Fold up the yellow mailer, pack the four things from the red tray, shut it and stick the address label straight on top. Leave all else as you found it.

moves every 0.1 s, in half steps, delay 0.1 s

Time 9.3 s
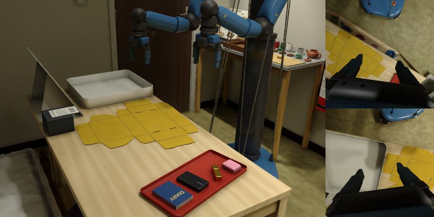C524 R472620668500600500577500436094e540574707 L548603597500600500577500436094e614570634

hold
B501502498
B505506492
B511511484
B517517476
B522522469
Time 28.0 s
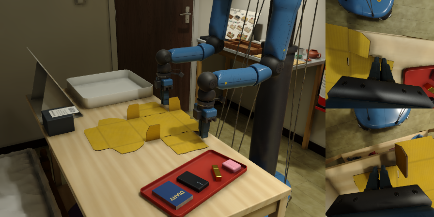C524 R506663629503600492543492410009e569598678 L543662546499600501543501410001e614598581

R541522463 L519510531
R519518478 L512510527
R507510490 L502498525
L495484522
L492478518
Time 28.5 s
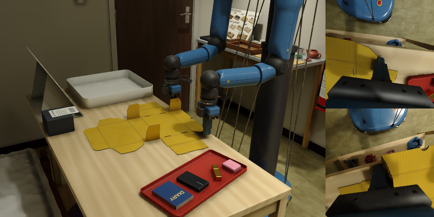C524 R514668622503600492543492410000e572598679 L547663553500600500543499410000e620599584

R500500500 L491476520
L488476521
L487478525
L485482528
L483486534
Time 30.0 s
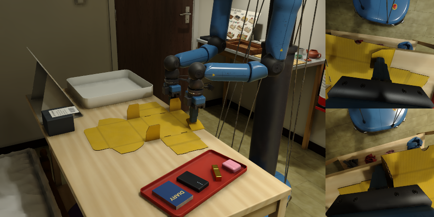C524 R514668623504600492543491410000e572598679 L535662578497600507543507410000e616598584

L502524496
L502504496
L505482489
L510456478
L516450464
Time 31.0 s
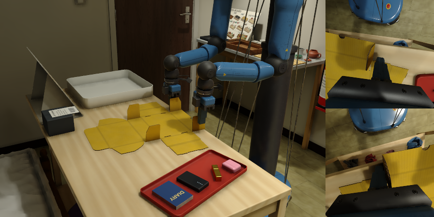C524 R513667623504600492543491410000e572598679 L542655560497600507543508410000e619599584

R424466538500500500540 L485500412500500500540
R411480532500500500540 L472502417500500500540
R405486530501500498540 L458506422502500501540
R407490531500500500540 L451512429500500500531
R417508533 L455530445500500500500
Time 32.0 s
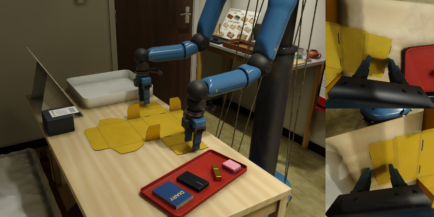C524 R479663638505599491543490410050e550594672 L530663530496600509543510410050e598594569

R503516497 L496518498
R506530496500502500500 L493532497500502500500
R507522490 L491522505
R509506484 L494506513
R509502489 L501504513
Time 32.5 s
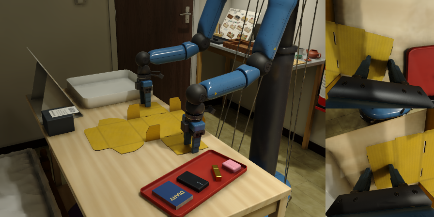C524 R480667637504600491542490410051e550594672 L529667531496600508542509410051e596594569

R510500498 L506502511
R509492500 L507494510
R507484499 L503486508
R505474494 L499474508
R505466489 L497468512
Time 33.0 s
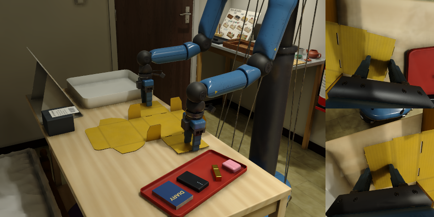C524 R481665637504600492542491410051e552594672 L529665532496600508542509410052e598594570

R508464482498500499500 L494464517
R511464476 L489464524
R514464469 L486464531
R516468464 L483468538
R519476458 L480476544
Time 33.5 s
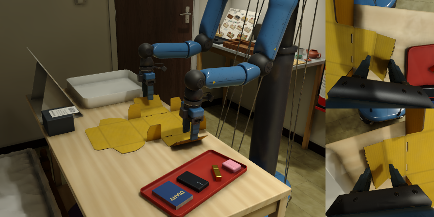C524 R484655632503600492541492409051e553595672 L527655536496600507542508410052e598595572

R521482453 L479484547
R524492452 L478494549
R522502451 L478502549
R521512453 L478514549
R520522456 L479524546
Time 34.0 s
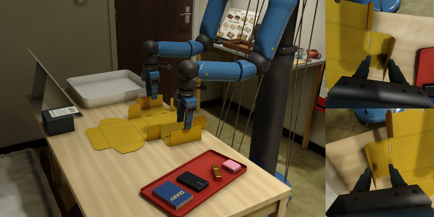C524 R489650620503600492542491410050e554594668 L522650548496600507542508410050e597595574

R515536467 L485538533
R507546484 L493548515
R491532520503500499500 L511534476498500499500
R474512552505500502500 L522510446496502498500
R468492560505500504500 L526488437495500498500
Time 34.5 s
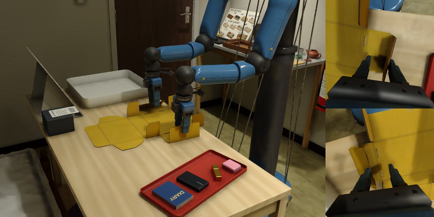C524 R490656618504600493542492409050e554594667 L521657551497600507542508410050e597595576

R475496559505500502500 L528492447493500497500
R487496538505500502500 L518496469
hold
hold
R499502497500500500460 L498502499498500499460
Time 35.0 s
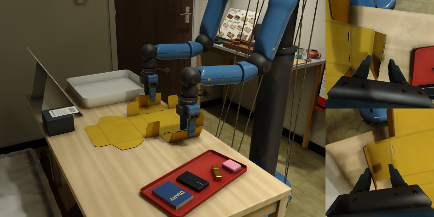C524 R486655628501600497542497409050e554595670 L525656541499600504542504409050e598595574

R499500497500500500460 L500502500500500500460
R500500500500500500460 L502500501500500500460
R502498501500500500460
R502498501500500500468 L500498500500500500463
hold
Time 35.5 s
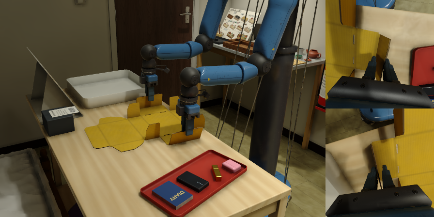C524 R486655627501600497542497409011e554595670 L525656541499600503542503409016e598595574

hold
hold
hold
hold
hold
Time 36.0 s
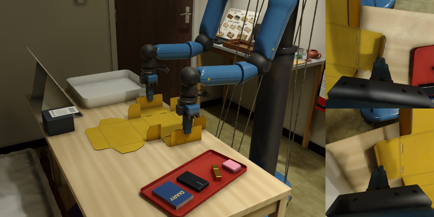C524 R486656628501600498542497409002e554595670 L525656541499600503542503409002e598595574

R502500496
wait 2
R503482493 L499482508
R505462489 L497464512
R509450480498500499500 L491452520500500500500
R513448471500500500500 L486448531500500500500
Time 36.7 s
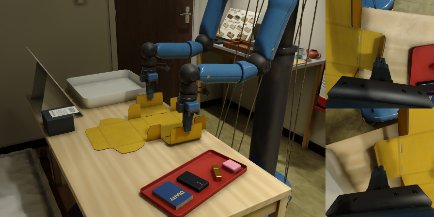C524 R486652627501600499542499409002e554595669 L525652541500600502542502409002e598595574

R520450456 L480450544500500500500
R525456445498500499500 L475458555500500500500
R528470438500500500500 L470470561500500500500
R526484442502500501512 L471484559500500500512
R517496462 L480498539
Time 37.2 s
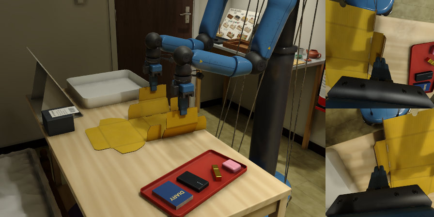C524 R491639616499600503542503409002e553593664 L520639552502600496542495409002e594594577

R507504484 L490506517
hold
hold
L502498501
hold
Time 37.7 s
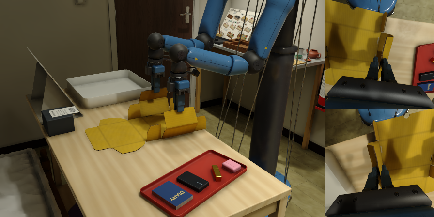C524 R493638611499600503542503409014e553593662 L517639557502600497542496409014e593594578

hold
hold
hold
hold
hold
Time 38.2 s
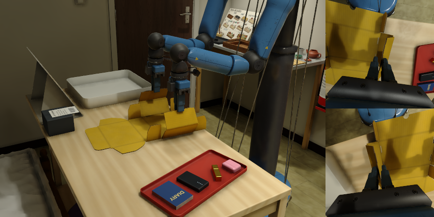C524 R493638611499600503542503409014e553593662 L518638557502600497542496409014e593594578

R498500499 L500500500
hold
hold
hold
R488498526490500502540 L511498476505500509540
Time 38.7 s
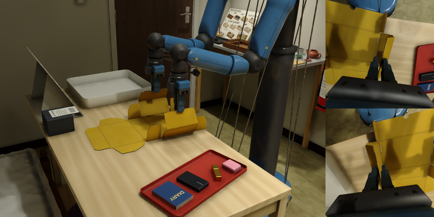C524 R493638611499600503542503409014e553593662 L518639557502600497542496409014e593594578

R478492549482500505540 L521492453510500518540
R480478555479500512540 L525478450505500524540
R488468545482496520526 L520468461499504526540
R509474528493486521500 L508474486498516519540
R528486511504478520500 L498486510497528512540
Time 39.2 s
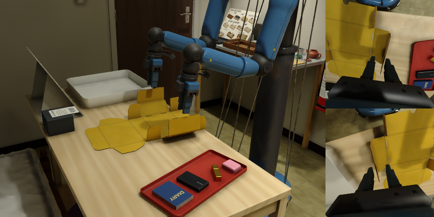C524 R489634622490599489543494410042e559596671 L522634547485599501540507409036e602596577

R538496499510472518500 L487496523498534505530
R540502498510470518500 L486500527499536502500
R542502499510470518500 L485500528499536502500
R544500500510470516500 L488500527498534504500
R547500499510470516500 L489500528498534504500
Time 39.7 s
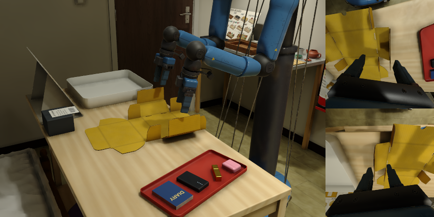C524 R498633623476596490564509424040e571598678 L520633553480598505510507401080e603597578

R545500498510470516500 L489500530499536502500
R542502499510468516500 L487500529499536502500
R540504498510468516500 L486502527499534502500
R541508497510470516500 L486506527499534502500
R539510496509470515500 L486508527499536502500
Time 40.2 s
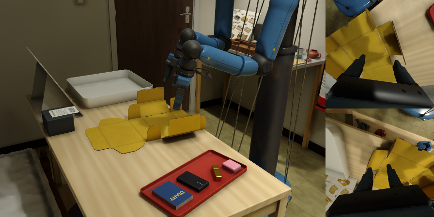C524 R510633622464593491581527448040e581598688 L516633560480598510477505403080e601596578

R537512495509470513500 L486510527499536502500
R538516493509470513500 L487512525499534502500
R535520491509468513500 L485518524499534502500
R532524492511468514500 L485526524500536504500
R531526490511468514500 L483536523500536504500
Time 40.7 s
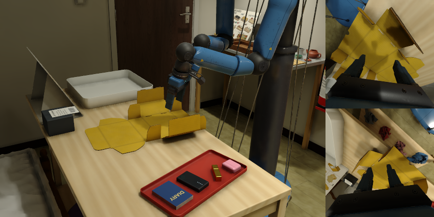C524 R521637621454588488587542476040e585597698 L512637567483597515446504416080e598595579

R530528487509468513500 L482546520499534502500
R529532489510468511500 L479554517499534502500
R527534488510468511500 L479560517499536502500
R528536486510468511500 L479562517498536504500
R526536486509468513500 L480562515498534504500
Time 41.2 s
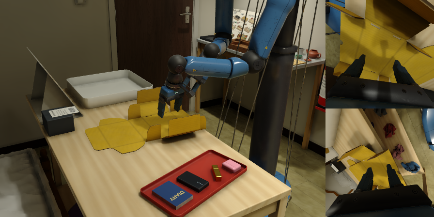C524 R529645618448583482584554507040e584596704 L507650573487597520420502439080e592594578

R524538487509470515500 L483554512499526502500
R519544487509472515500 L490542508499518502500
R504550486502482514500 L496522505
R488548488495494515500
R490528493 L500500500500500500500
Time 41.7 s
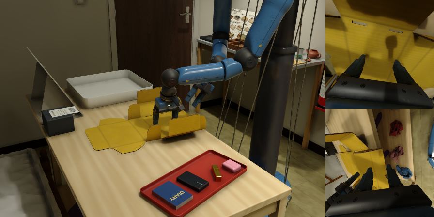C524 R533657614442577474571563532040e581596706 L503663576490597522409500458080e586591578

R497508497
hold
hold
R488510497 L500508500
R477524492 L500518500
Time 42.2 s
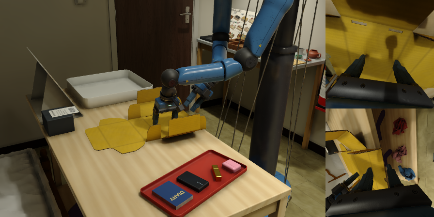C524 R532661613439575472568567531040e581596705 L503663576490597522409500458080e586591578

R474528490 L501522498
R476522489 L501520498
R484502493 L502514501
R489478495501500498500
R489464495504500491500 L502514501
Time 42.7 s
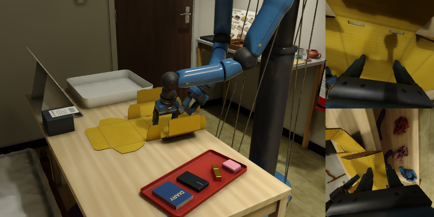C524 R526666611439575472568567531040e582597700 L503666576490597522409500458079e585590578

R484460493507500485500
R476460489509500480500
R472462485512500474500
R469470482513500471500 L506514501
R467480481514500469493
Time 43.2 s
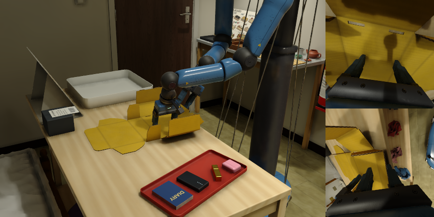C524 R522656609453585479578552536041e582598695 L502666576489597521410500457080e584591578

R471492482514502469500
R473502486514502469500
R481508489514500469500
R488510492514500469500
R493510497514500469500
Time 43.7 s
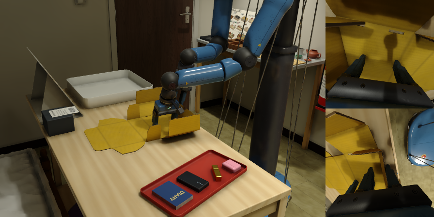C524 R516655606480598491589521541034e573598677 L502666576490597522410500457080e584590578

R493508497513500471500
R495506498508502482500
hold
R497500497500500500500
R497500497499500502466
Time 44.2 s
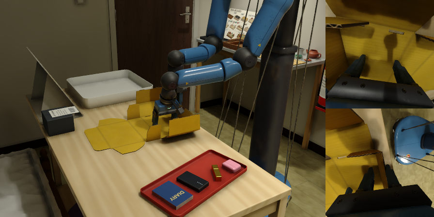C524 R516657606501600500591500541034e565597668 L502666576490597522410500457080e585591578

hold
R497500497500500500500
hold
hold
hold
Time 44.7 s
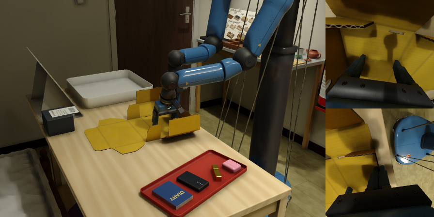C524 R515656606500600500591500542004e565597668 L502666576490597522409500457080e584590578

hold
hold
L501474494500502500505
R500504500 L494434484498500499500
R502506501 L477414468491500496500
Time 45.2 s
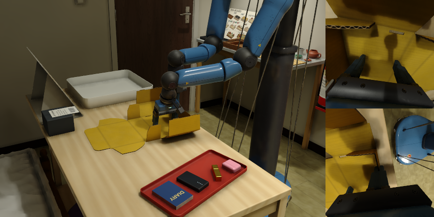C524 R515656606499600499591501542002e565597669 L503664575490597522409500458080e585591578

R502508501 L470420454484500491500
L466432439482500492500
R502510501 L468448426480500491500
R502512501 L472476415483500490500
L480504412486500492500
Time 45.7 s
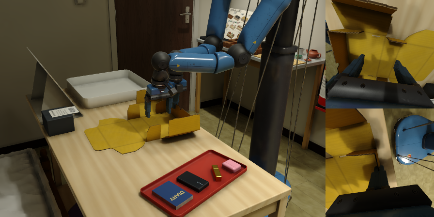C524 R515656605499600499591501542002e565597668 L495645562496600508409500458085e576586574

R501514503 L487534431491500496500
R501516503 L493556457494500499500
L496572479
R502518501 L496572494498500499500
L497548501
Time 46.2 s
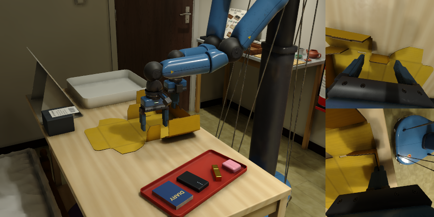C524 R515656605499600499591501542002e565597668 L493655546500600500409500458085e567579568

hold
hold
L500502500500500500466
hold
hold
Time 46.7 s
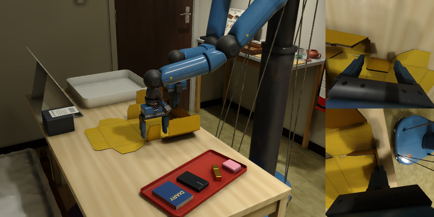C524 R515656605499600499591501542002e565597668 L493661546500600500409500458085e565577568

hold
hold
hold
L501502498
hold
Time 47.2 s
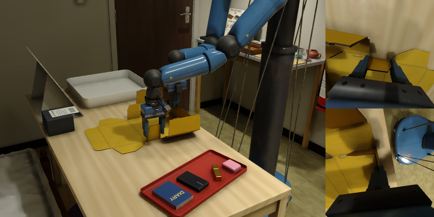C524 R515656605499600499591501542002e565597668 L492660546500600500409500458059e565577568

L501502498500500500500
L504500502494500513500
L506498505488500526500
L508496506486500531500
L508496506486500531500
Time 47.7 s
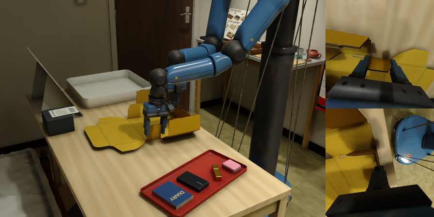C524 R515656605499600499591501542002e565597668 L493660546489599495410488458059e574584571

L507498508486500531500
L507498510486500531500
L508498510486502531500
L508500510487502534500
L508500510488502532500
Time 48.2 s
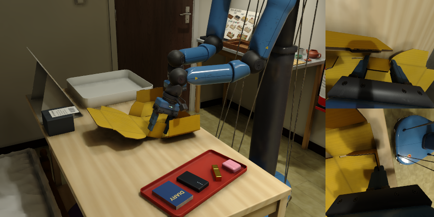C524 R515656605499600499591501542002e565597668 L496657548461590480419456462059e595595578

L506502511489502530511
L502502510494502519500
hold
hold
hold
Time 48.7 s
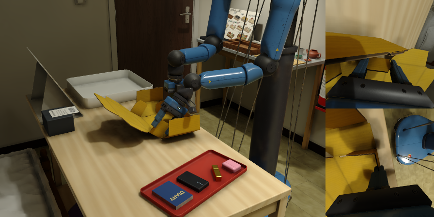C524 R515656605499600499591501542002e565597668 L498657549443577472430436468059e608598582

hold
L502500501502500496500
L507494503507500485500
L512488508514500473500
L517486510517500466500
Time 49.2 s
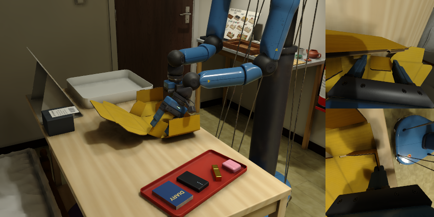C524 R515656605499600499591501542002e565597668 L498656550446581475427441466071e606597582

L524488511516500464500
L526492512516500464500
L527496512516500464500
L530500511517500462500
L532500512517500462500
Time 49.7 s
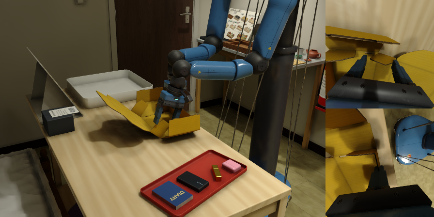C524 R515656605499600499591501542002e565597668 L503652553474596488413471459071e596595579

L535504516517500462500
L542510519516500464500
L547522521512500473500
L545530518
L528528511502500496500
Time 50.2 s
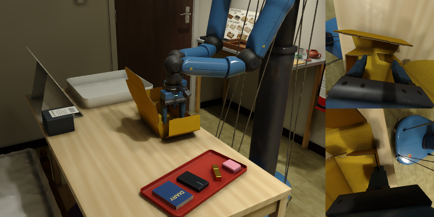C524 R515656605499600499591502542002e565597668 L513650557502600500409502458070e589592577

L508520501499500502500
L504518500500500500500
hold
hold
R501508503
R499500502500500500528
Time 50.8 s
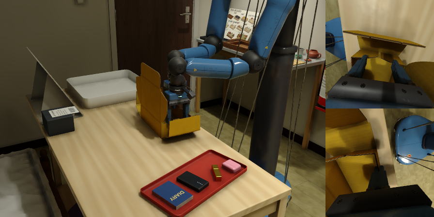C524 R515656605499600499591501542002e565597668 L516651559501600500409501458070e593594578

hold
hold
hold
R500498500
hold
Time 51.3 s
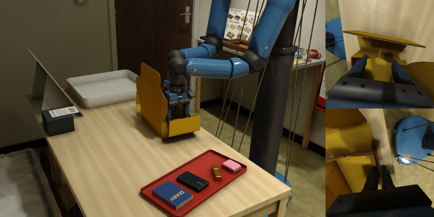C524 R515656606499600499591501542024e565597669 L516651559501600500409501458070e593594578

R499492497
R498456499
R496420505498504499520
R489428515493516497500
R481452522487526494500
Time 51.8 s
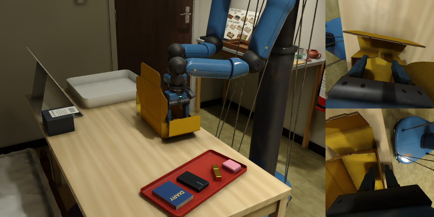C524 R515647606499600498591502541030e565597669 L516651559501600500409501458070e593594578

R477472527485532493500
R475480526485532493500
R475484526485532493500
R477484527485532493500
R478484525485532495500
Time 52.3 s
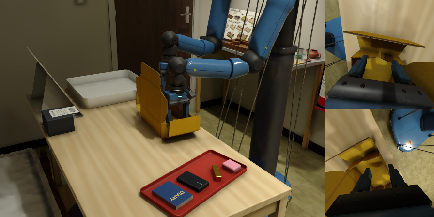C524 R509638613502599484599500514050e566597674 L516651559501600500409501458070e593594578

R476482524485534495500
R477484527485534493500
R475486526485532493500
R474488523485532495500
R474490523485532495500
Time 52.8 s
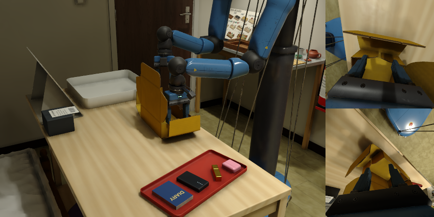C524 R503633621500595469598494483050e569598678 L516651559501600500409501458070e593594578

R475494522485532495500
R473498521485532493500
R471500520485532493500
R471504520486532496500
R469506519486532496500
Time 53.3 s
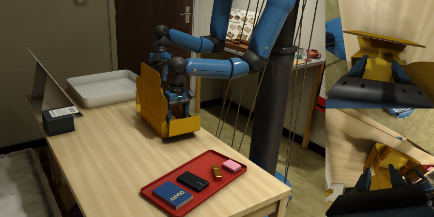C524 R496631627494590456588484455050e571598681 L516651559501600500409501458070e593594578

R470508517485532495500
R468510518485532495500
R468510518485532495500
R468510516485534493500
R468512516485534493500
